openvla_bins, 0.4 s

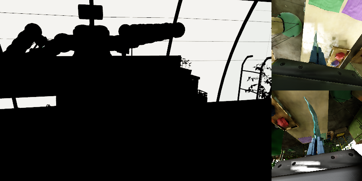R -463 -174 1139, 56 77 31, -22 -22 95, 5. L -82 -164 1228, -9 97 21, 22 23 -95, 3. Base. Camera 1282, 1 -97 -23

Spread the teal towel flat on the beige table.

128 128 128 128 128 128 16 128 128 128 128 128 128 0 128 128 128
